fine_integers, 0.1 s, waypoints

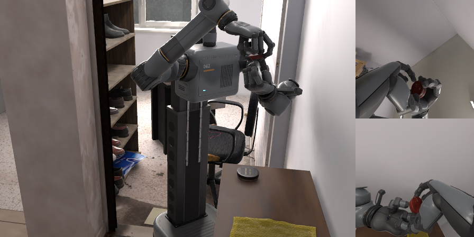R 620 -229 1380, 25 17 -95, 91 30 29, 18, tips 16 23 108, 26 70 110, 6 44 64, -13 42 57. L 612 -232 1385, -21 -22 95, -41 91 11, 18, tips 16 -22 109, 26 -69 110, 6 -45 64, -14 -43 57. Camera 1451 -1014 1631, -80 48 -37, 51 86 1
62001,-22920,137987,17476,24375,4360,1789,1619,2262,10816,2602,6970,10974,560,4431,6391,-1346,4187,5703,61246,-23179,138480,1723,-2580,4027,1836,1612,-2221,10917,2597,-6915,10999,560,-4499,6373,-1355,-4275,5650

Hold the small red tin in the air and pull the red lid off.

61926,-23001,138424,17503,24328,4454,335,1942,4616,9818,2408,4739,9694,560,4479,6336,-1338,4229,5618,61402,-23076,137975,1753,-2547,4005,410,2121,-4589,9811,2446,-4751,9710,560,-4501,6364,-1343,-4282,5733
